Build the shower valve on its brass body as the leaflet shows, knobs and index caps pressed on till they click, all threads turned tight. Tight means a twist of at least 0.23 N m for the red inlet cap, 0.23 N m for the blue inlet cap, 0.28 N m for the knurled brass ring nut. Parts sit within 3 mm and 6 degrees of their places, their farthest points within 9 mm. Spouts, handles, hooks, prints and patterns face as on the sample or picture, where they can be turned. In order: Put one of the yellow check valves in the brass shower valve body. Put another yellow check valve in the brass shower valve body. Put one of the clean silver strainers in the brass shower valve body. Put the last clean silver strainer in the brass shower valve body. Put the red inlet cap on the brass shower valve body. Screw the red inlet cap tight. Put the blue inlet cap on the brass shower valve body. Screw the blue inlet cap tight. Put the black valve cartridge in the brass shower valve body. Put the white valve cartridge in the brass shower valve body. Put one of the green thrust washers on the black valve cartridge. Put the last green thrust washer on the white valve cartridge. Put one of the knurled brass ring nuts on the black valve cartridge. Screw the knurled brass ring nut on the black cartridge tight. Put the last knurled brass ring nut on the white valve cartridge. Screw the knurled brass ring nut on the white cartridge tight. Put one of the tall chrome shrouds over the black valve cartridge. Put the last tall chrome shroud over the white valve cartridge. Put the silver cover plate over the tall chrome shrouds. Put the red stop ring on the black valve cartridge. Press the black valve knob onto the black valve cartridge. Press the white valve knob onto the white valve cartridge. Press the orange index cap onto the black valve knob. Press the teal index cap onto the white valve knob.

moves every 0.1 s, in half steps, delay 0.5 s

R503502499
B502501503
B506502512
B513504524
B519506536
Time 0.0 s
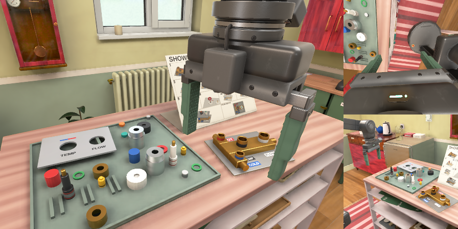C527 R519541302500600500571500429110e556445226

B525508547
B529510556
B533512564
B536513570
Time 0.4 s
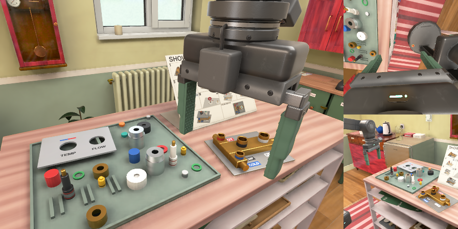C527 R517541303500600500572500431110e556445227

B539514575
B541515578
B541515579
B540515577
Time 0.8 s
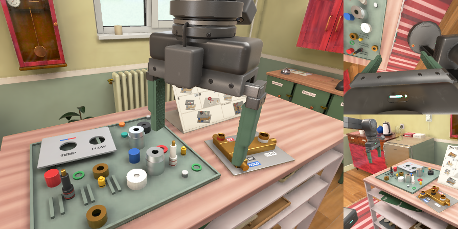C527 R507541307500600500582500442110e557445236

B538514574
R501500498 B535513569
B532512562
B528510554
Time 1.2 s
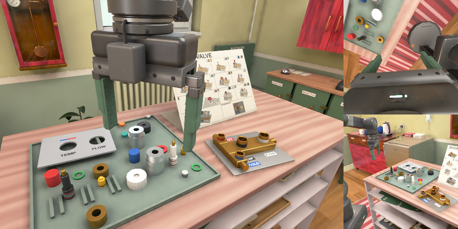C527 R491541309500600500593500462110e555445252

B523508544
B517506533
B511503521
B505501510
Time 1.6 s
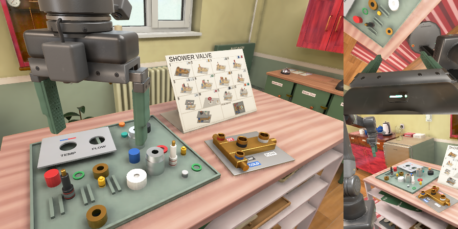C527 R477541309500600500598500481110e550445266

hold
hold
hold
hold
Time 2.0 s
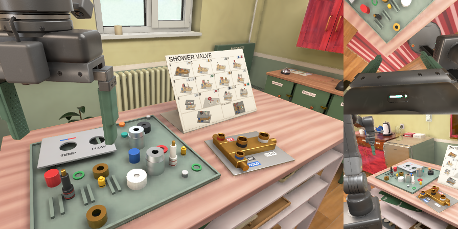C527 R466541307500600500600500495110e545445274

R499514519500500500460
R495528540500500500460
R492542559500500500460
R488550572
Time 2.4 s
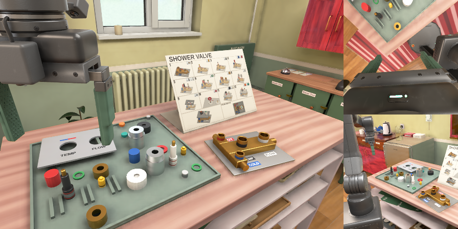C527 R466540306500600500600500496110e545445275

R489558582500502500460
R487562588502502501460
R487564588502500501470
R488566583
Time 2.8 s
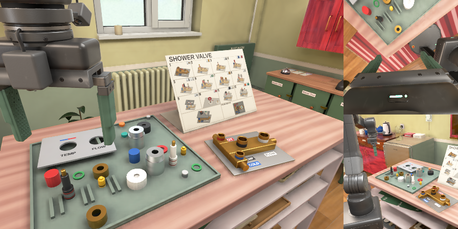C527 R465544312500600500600500496104e542446277

R488574579
R488578572502502501500
R491574554
R497564534
